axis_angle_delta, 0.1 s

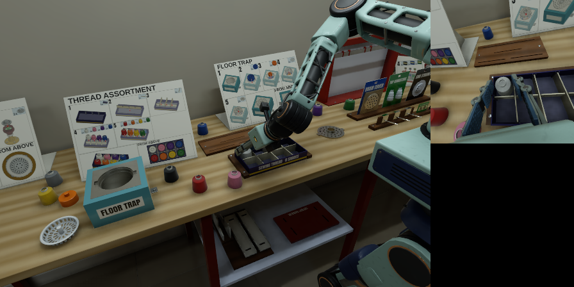R 447 300 861, 70 13 -70, 18 -98 0, 50. Base. Camera -217 626 1339, 81 -26 -52, -35 -93 -8

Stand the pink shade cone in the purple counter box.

position: -0.1 0.1 2.1
base: 0.0 0.0 0.0
